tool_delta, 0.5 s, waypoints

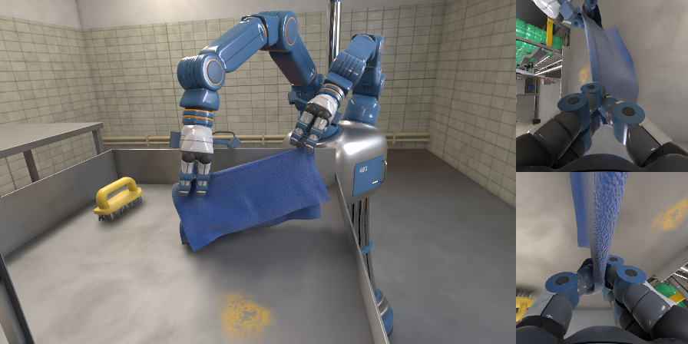R -139 211 556, -13 95 -27, 31 -22 -92, 0, tips 0 -13 116, 16 6 119, -17 7 119. L 93 155 648, -54 65 -53, 3 64 77, 0, tips 0 4 116, 17 -5 118, -20 -10 120. Camera 1275, -1 32 95, 100 4 0

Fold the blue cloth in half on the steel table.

R504554511480506503500t500510494i499493496m501494497 L471456510519492519500t500491494i498507496m505513494
